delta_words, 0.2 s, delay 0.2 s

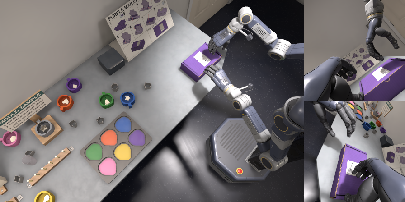R 389 1056 780, 9 99 5, -91 10 -41, 52, tips 15 14 124, 21 81 125, 4 81 125, -13 80 121, -28 82 110. L 330 1049 622, -38 71 60, 38 71 -60, 50, tips 15 -14 124, 21 -79 126, 4 -79 125, -13 -80 121, -27 -82 110. Base. Camera 1183, 0 92 40, 100 -1 0

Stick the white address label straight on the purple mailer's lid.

R right 59 up 34 away 43 tipaway 0 close 1t500500500i500498500m500500500r500500500l500500500 L right 0t500500500i500500500m500500500r500501500l500501500 B500500500
